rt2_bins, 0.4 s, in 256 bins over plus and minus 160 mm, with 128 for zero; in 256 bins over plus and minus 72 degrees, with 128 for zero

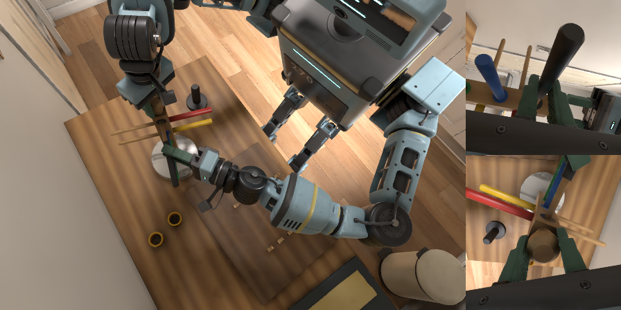R 563 -163 348, 1 1 -100, 98 18 2, 35. L 607 -74 302, 42 -91 1, 1 2 100, 14. Base. Camera 692 192 925, -29 -24 -93, -73 68 5

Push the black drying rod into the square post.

0 128 128 128 128 128 128 196 111 94 128 128 128 128 255 128 128 128
